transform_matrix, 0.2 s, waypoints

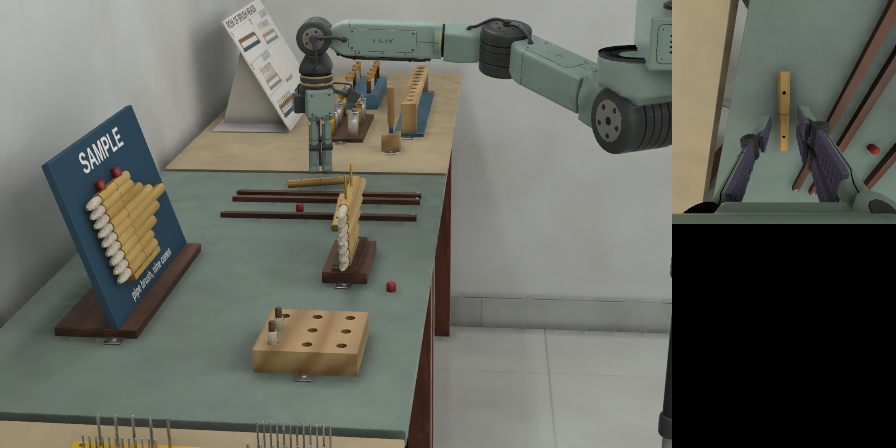R 798 -305 873, 0 0 -100, -32 95 0, 32. Base. Camera 453 1819 1460, 14 -94 -32, -99 -14 -2
matrix: -0.946 -0.324 0.002 0.798 -0.324 0.946 0.002 -0.305 -0.003 0.001 -1.000 0.873; gripper: 0.032
base: 0.000 0.000 0.000

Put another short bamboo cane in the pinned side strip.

matrix: -0.946 -0.325 0.003 0.799 -0.325 0.946 0.002 -0.304 -0.003 0.001 -1.000 0.862
